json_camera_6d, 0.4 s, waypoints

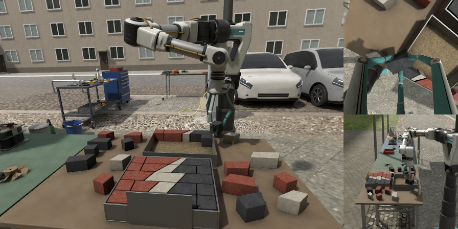R 200 46 848, 3 96 28, -100 0 9, 46, tips 0 -29 199, 24 14 199, -27 15 199. Base. Camera 404, -2 -96 -28
{"arm": {"position": [0.200, 0.046, 0.848], "rotation": [-0.091, 0.285, -0.954, -0.995, 0.000, 0.095], "gripper": 0.046, "thumb": [0.000, -0.029, 0.199], "index": [0.024, 0.014, 0.199], "middle": [-0.027, 0.015, 0.199]}, "base": [0.000, 0.000, 0.000]}

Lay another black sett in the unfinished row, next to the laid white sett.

{"arm": {"position": [0.115, 0.051, 0.855], "rotation": [-0.812, 0.185, -0.554, -0.583, -0.214, 0.784], "gripper": 0.031, "thumb": [0.000, -0.006, 0.192], "index": [0.001, -0.002, 0.191], "middle": [0.000, -0.007, 0.188]}, "base": [0.000, 0.000, 0.000]}
